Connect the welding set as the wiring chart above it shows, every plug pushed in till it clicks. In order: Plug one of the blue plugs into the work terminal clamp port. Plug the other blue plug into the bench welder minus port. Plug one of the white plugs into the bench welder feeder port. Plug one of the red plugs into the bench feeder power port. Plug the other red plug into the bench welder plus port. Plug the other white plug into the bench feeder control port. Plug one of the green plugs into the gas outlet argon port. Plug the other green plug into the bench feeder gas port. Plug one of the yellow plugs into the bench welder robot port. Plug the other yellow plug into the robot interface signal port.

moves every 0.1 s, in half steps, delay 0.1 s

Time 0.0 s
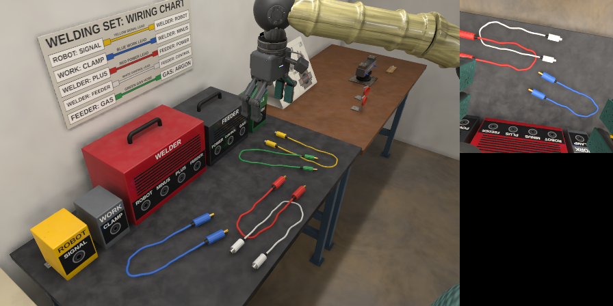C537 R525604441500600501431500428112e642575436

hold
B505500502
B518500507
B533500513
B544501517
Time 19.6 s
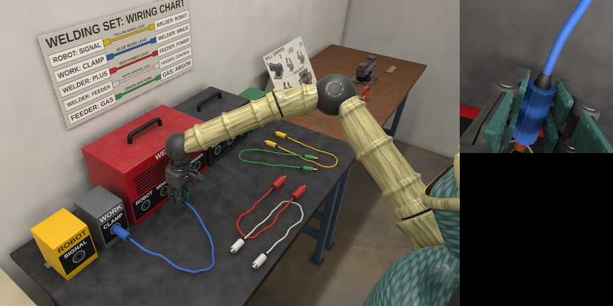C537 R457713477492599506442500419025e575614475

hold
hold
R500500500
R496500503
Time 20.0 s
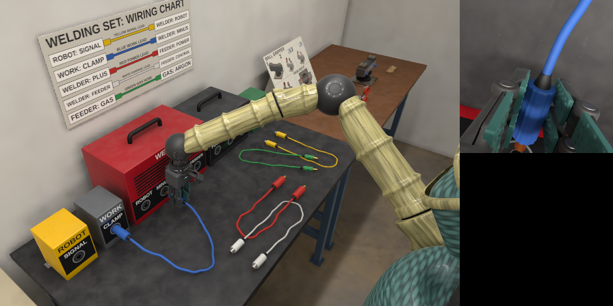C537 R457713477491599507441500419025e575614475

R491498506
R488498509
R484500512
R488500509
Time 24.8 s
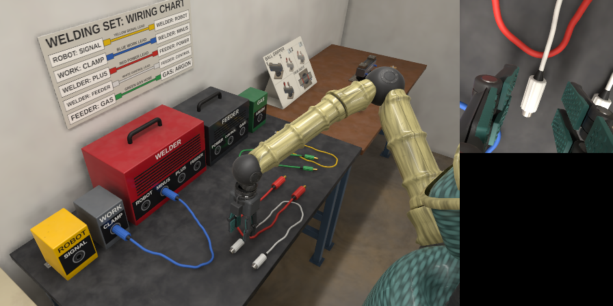C537 R511713441495600495576501435047e616617494

hold
R494512493500500498490
R491526488
R492536489
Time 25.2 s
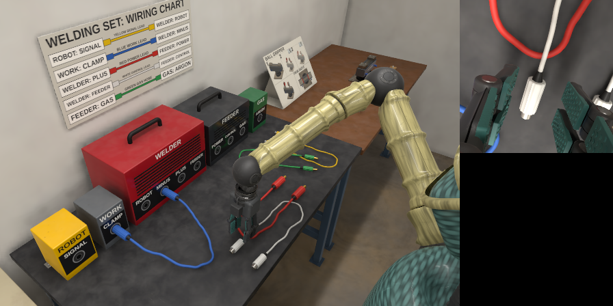C537 R511715440495600494576500435046e615617494

R497538496
R502540500e488520509
R502538500
R500524500
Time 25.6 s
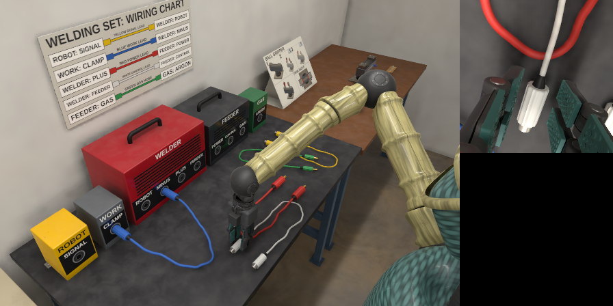C537 R510722439496600495576500435037e610620494

R500508500
R505502505
R508502509
R506502509
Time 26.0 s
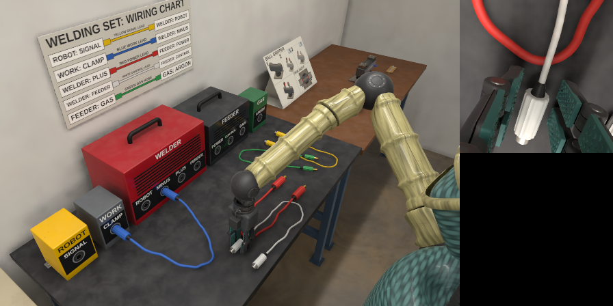C537 R510726439496600495576500435037e610621495

hold
hold
R500502500500502500464
hold
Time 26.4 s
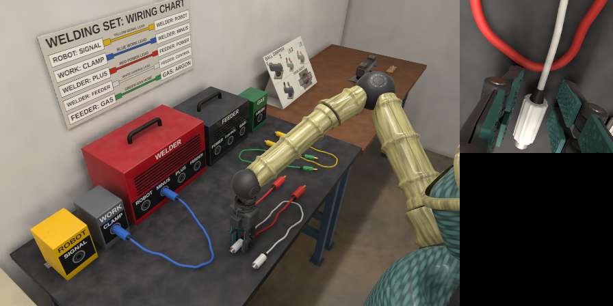C537 R511726441496600495576500436036e611621495

hold
R502502500
hold
hold
R500480502
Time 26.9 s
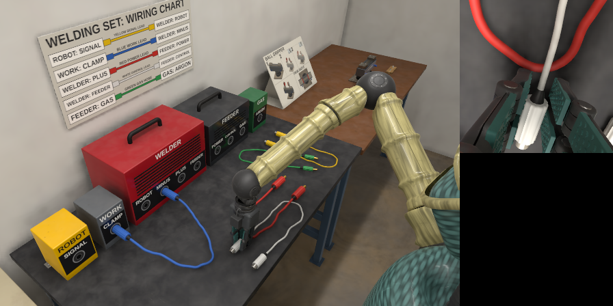C537 R511726441495600495576500435021e611621495

R498454509498504498500e520490498
R491434533500522500500e530482496
R482432561500544500500e533474493
R475446585500558500500e529478494
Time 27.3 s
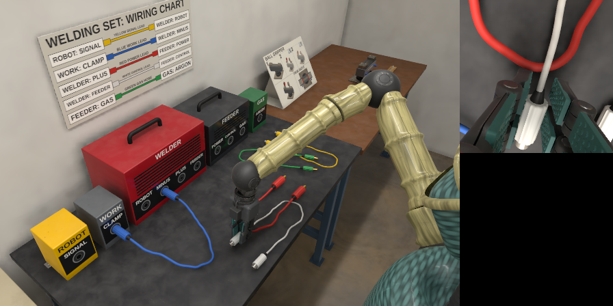C537 R510718444495600495571500430021e615618495

R474468598500562498500e517488494
R471486604502562500500e507492496
R471494606502562500500e499494496
R471498604502562500500e493494495
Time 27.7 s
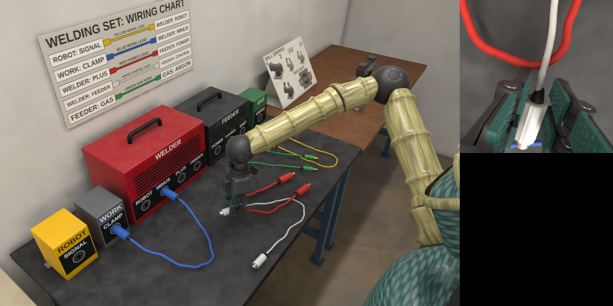C537 R505709465493600496533499406021e620616494

R471500604502562500500e487496495
R467504607504562499500e476498495
R465506605504564501500e468500494
R458510601504564501500e458502493
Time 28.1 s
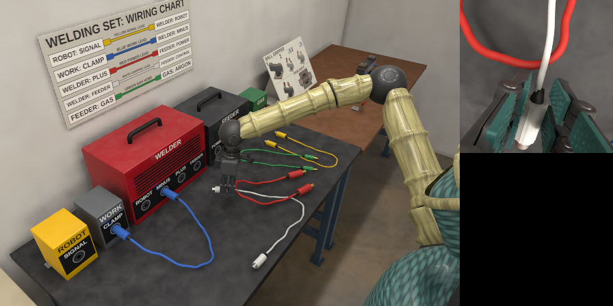C537 R499709488493600500487499401021e617615493

R454512593502560500500e447506491
R455514575502548500500e445512493
R459516556502532502500
R466512534504516501500
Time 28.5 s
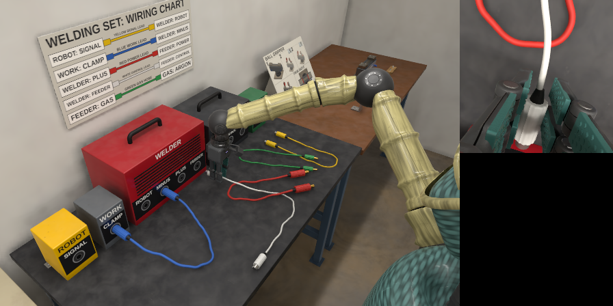C537 R490712508494600503446499416021e607617492

R475510519
R485504507
hold
hold
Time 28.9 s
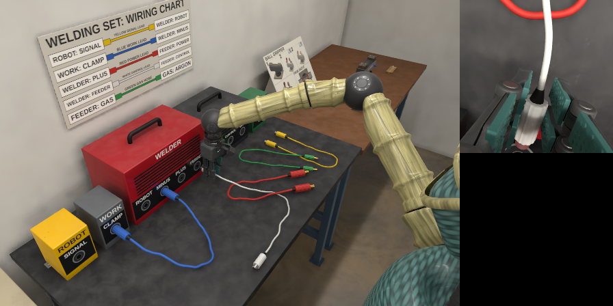C537 R484714514494600505440501420021e600619491

hold
R500500498
hold
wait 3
R489496504498502502500
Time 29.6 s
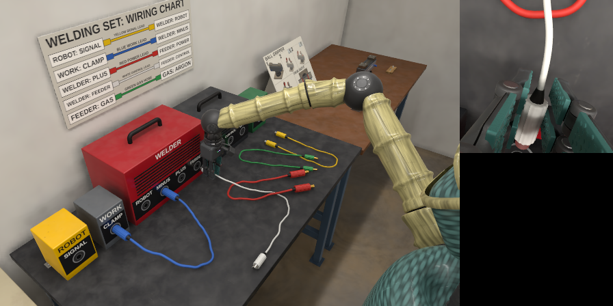C537 R484714513494600505440501420021e600619491

R480494512
R477496515
R480500510
R489498504
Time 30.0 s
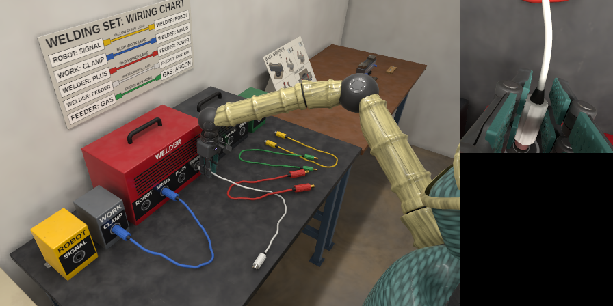C537 R481713516493600504440499420021e598621491

hold
hold
R488500509e490510502
R479500515e482516502
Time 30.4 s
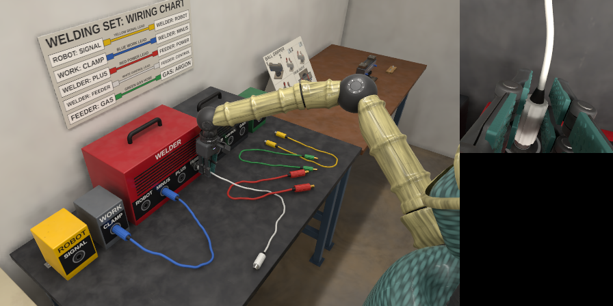C537 R480713517493600505439499420021e596621491

R480500512e485510499
R489500506502500502500e494502499
R498500500
R504500497
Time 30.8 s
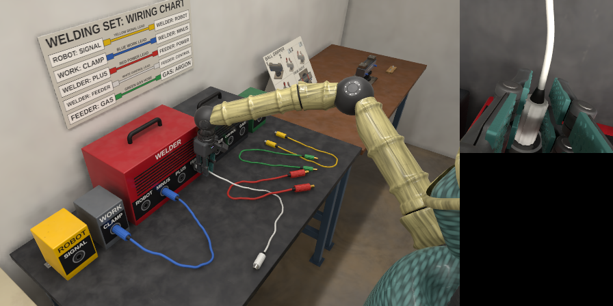C537 R478713518494600504440500420021e594623491

R503498495
R503498495
hold
hold
R499498496500500500513
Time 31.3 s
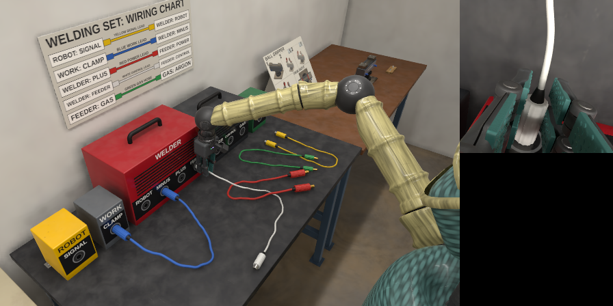C537 R478713518493600505439500421021e595622491

R497498496
hold
hold
hold
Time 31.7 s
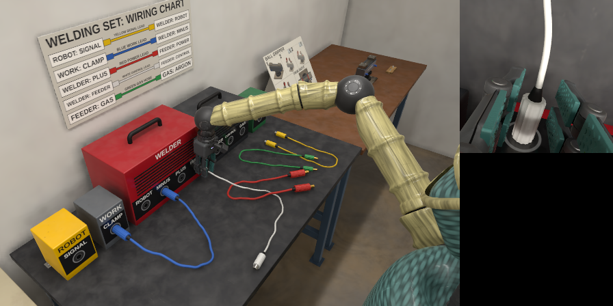C537 R478713517493600505439500421034e595622491

R500500500
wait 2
R507478496500500500516
R519456492500504500500
R543448493500520500500e546466496
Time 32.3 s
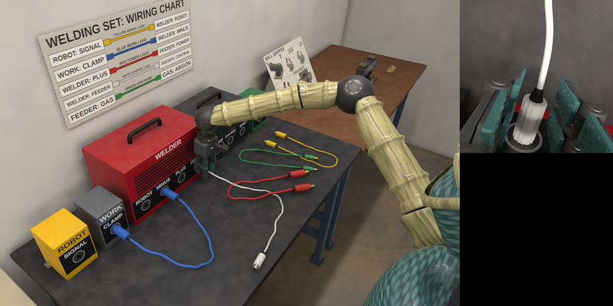C537 R478712518493600505439500421037e595621491

R565454499500540500500
R577470506500554500500
R582482509500560498500
R579490508500562498500e557464490
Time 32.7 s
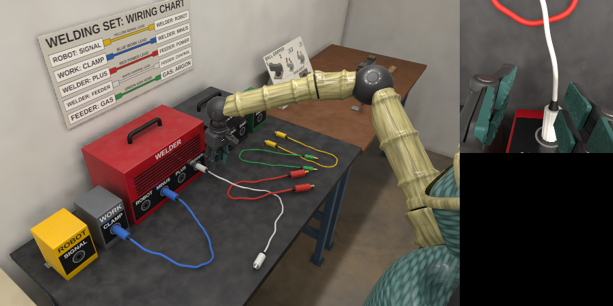C537 R491703517494600507420499439050e607612489

R582494509500564498500e555468490
R582500511500564498500e552468487
R582502511500564498500
R582502509500562498500
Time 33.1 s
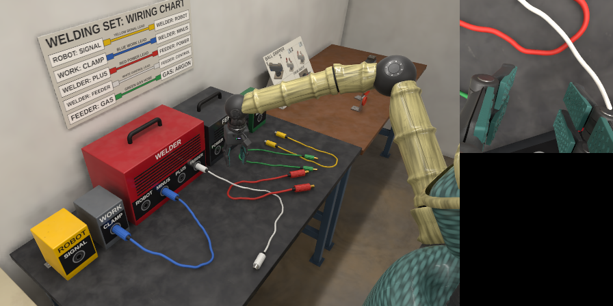C537 R506701519497600509403499477050e620604486

R582502509500562498500e545472482
R582506509500562498500e543476483
R580508510500562498500e539476482
R579510508500562498500e537476480
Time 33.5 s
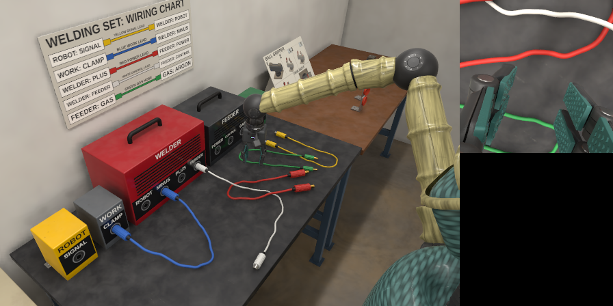C537 R527703522502600509404499530050e630598482

R579514508500562498500e533476481
R579518508500562498500e529478482
R579520506500564498500e526480480
R577524506500564498500e525482481
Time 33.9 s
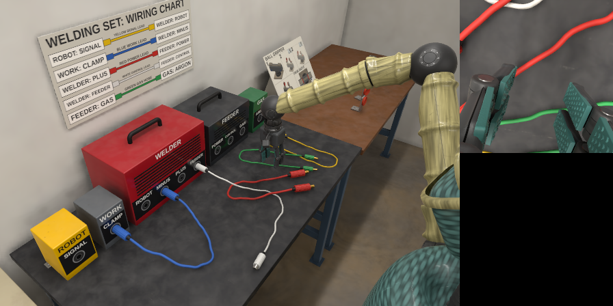C537 R542705524505600507425499566050e638593478

R575524505500560498500e519484484
R564524505500550498500e516486486
R550520504500536498500e510492490
R537516502500520498500e509498496
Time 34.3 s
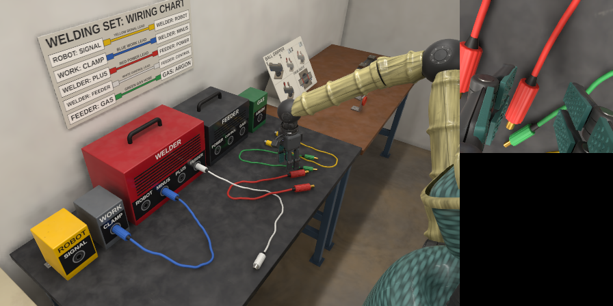C537 R560711525508600503466500594050e644589475

R525512501e512500499
R512506499e506502501
R504502499e502500500
Re498500500
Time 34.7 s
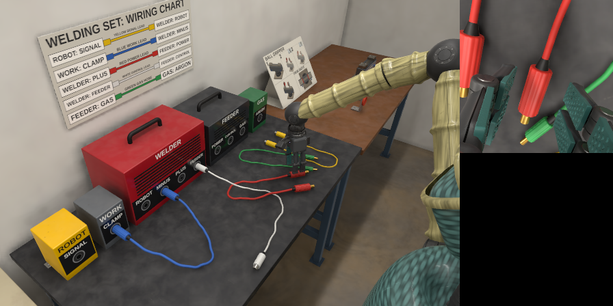C537 R566714526509600502475501597050e646589474

hold
R500502500502500498490
R498520498503500495500
R497538496503500493500e467508509
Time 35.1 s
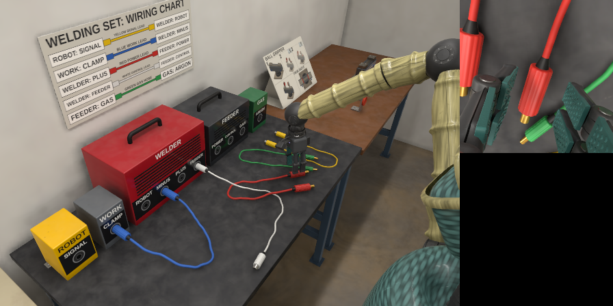C537 R566715526510599502475500597042e645589474

R498546498
R500544500
R502526500
R500508498
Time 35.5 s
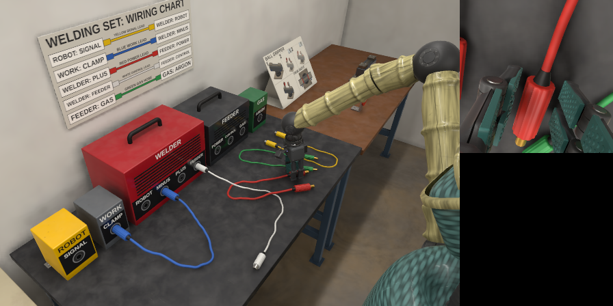C537 R566725526513599503475500597040e639591476

hold
R500500498500500500460
hold
hold
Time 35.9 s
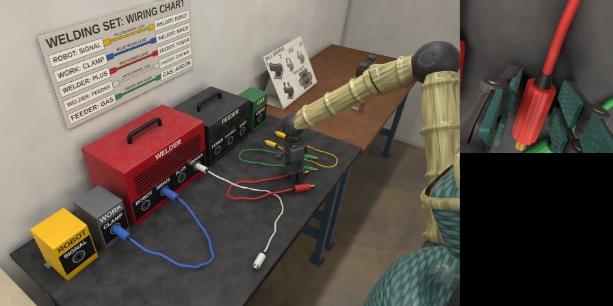C537 R566725526512599503475500597033e638592477

hold
hold
hold
R498476500e511494494
R492452500500496500500e518486488
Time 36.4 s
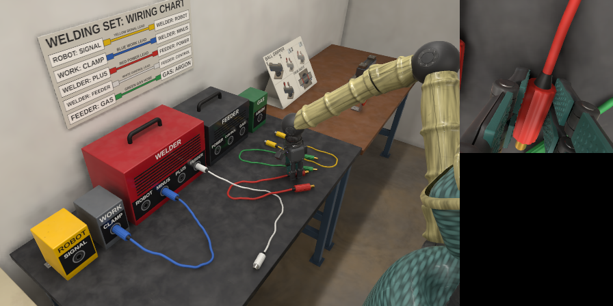C537 R566725525513599503475500597026e638592477

R480442500500476500500e518490490
R466448503500454500500e515500501
R455460508500442500500e508510511
R446470507500438500500e501518516
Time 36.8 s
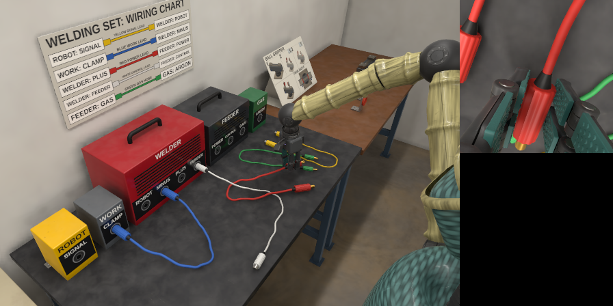C537 R561713526511599506452500588026e642590475

R444480506500438500500e496524521
R442486506500436500500e493526524
R440490507500436502500e489526525
R440496507500438502500e487528525
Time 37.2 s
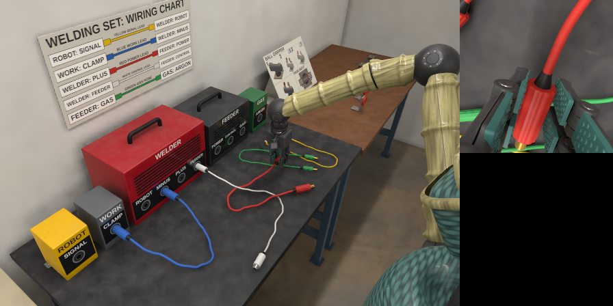C537 R550709528509599510421501561026e641595480

R440498507498438502500e485530528
R440500507498436502500e483532528
R440500507500436502500e483534526
R440500508500436502500e481536526
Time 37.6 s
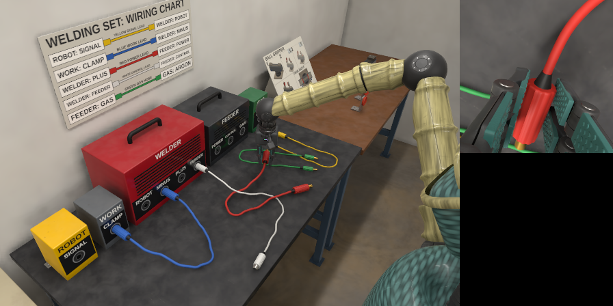C537 R535709530502599512401501511026e637601485

R440500508500438502500e479536527
R441502510500438502500e477536525
R443506510500436500500e475540526
R443506512500436500500e472542524
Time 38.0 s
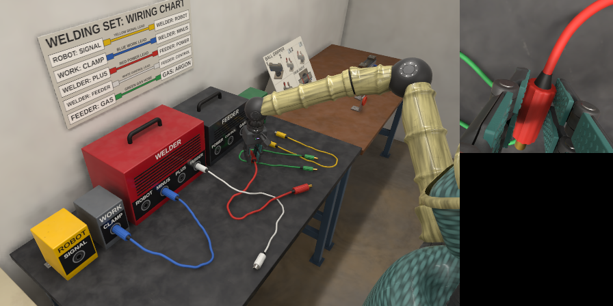C537 R522709532496599512407501464026e632608491

R442506516500436502500e472540522
R444508518498438502500e470542523
R451510519500452502500e469538519
R461512518500468502500
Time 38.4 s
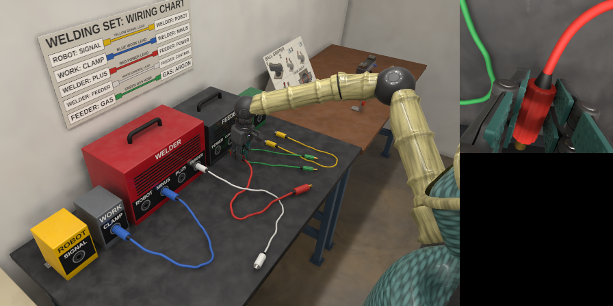C537 R510711536492599508432500426026e625618496

R471510516500482500500
R478506513
R487504507
hold
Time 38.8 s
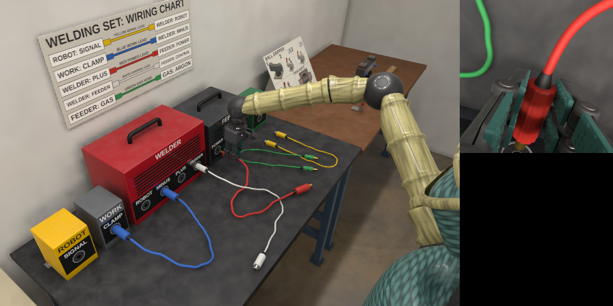C537 R504713539491599507441500419026e619622498

hold
hold
R493498504
R487496507500498500500
